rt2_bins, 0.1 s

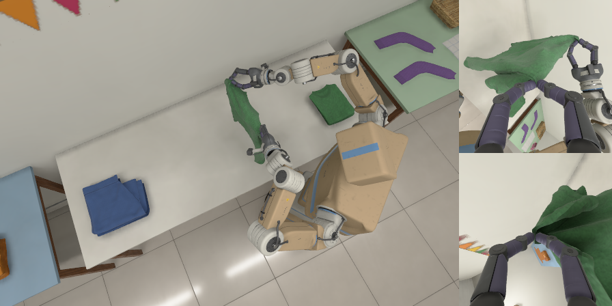R 631 -105 510, 86 19 -47, -50 17 -85, 0, tips 0 -9 145, 0 7 145. L 410 53 511, 51 -60 -62, 44 -43 79, 0, tips 0 10 144, 0 -6 144. Base. Camera 293 485 1512, 18 -28 -94, -87 -49 -2

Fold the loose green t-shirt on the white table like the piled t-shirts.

0 127 127 128 128 128 128 255 128 128 128 128 128 128 127 127 128 128 128 128 255 128 128 128 128 128 128 142 148 128
